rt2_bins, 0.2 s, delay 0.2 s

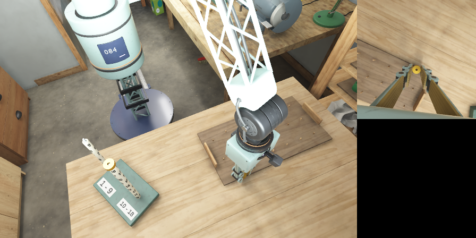R 878 276 49, 0 0 -100, 31 -95 0, 29. Camera 1100 46 805, -57 12 -81, 36 93 -12

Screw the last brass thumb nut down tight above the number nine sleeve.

0 120 110 157 128 127 144 255
